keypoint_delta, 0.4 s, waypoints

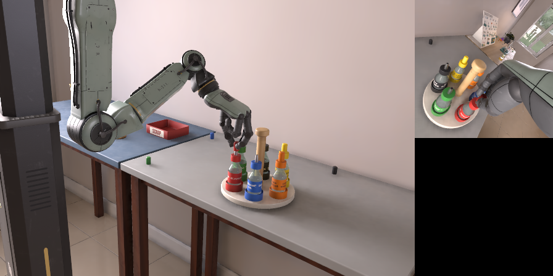R 99 388 1113, 10 100 0, 88 -9 -46, 4, tips 19 44 148, 31 66 150, 7 68 149, -13 51 67. Base. Camera 561, 1 32 95, 100 -4 0

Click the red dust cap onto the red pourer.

R500533501504500498496501502t503523492i497487495m500488495r500500500 B500500500
